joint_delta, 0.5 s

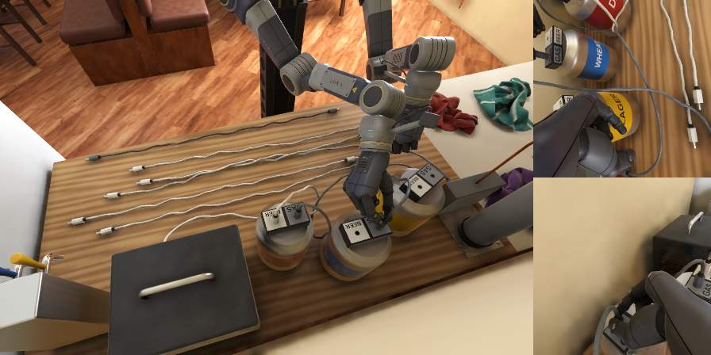R joints -25 66 16 46 -50 -65 97, 776 -83 234, 66 25 -71, 38 -92 2, 0, tips 20 37 124, 18 56 125, 6 45 63, -10 43 56, -22 42 51. L joints -4 53 -15 77 12 -105 -41, 578 108 167, 6 43 -90, -57 75 32, 12, tips 15 -27 124, 15 -66 125, 7 -44 74, -10 -40 66, -21 -39 59. Torso joints 565. Base. Camera 908 -370 736, -50 15 -85, 29 96 0

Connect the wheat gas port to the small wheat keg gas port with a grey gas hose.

R499499498501503493498501t496499499i498499499m500499504r500499503l500499503 L500501500501500498500500t500500500i500500500m500500500r500500499l501500500 T499 B500500500
